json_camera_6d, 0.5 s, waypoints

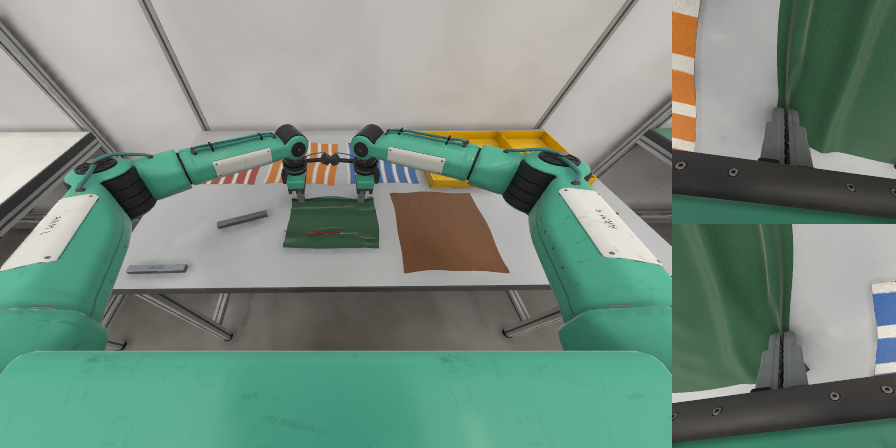R 83 -86 750, 0 61 79, -1 -79 61, 2. L -115 -87 751, 1 61 79, 2 79 -61, 2. Base. Head 0 52. Camera 1353, 0 -61 -79
{"right": {"position": [0.083, -0.086, 0.750], "rotation": [-1.000, 0.002, -0.006, -0.006, -0.790, 0.613], "gripper": 0.002}, "left": {"position": [-0.115, -0.087, 0.751], "rotation": [1.000, -0.017, 0.004, 0.016, 0.795, -0.607], "gripper": 0.002}, "base": [0.000, 0.000, 0.000], "head": [0.000, 0.906]}

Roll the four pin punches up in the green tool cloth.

{"right": {"position": [0.084, -0.094, 0.734], "rotation": [-1.000, -0.004, -0.001, 0.002, -0.802, 0.598], "gripper": 0.003}, "left": {"position": [-0.116, -0.095, 0.733], "rotation": [1.000, -0.017, 0.003, 0.016, 0.800, -0.599], "gripper": 0.002}, "base": [0.000, 0.000, 0.000], "head": [0.001, 0.906]}
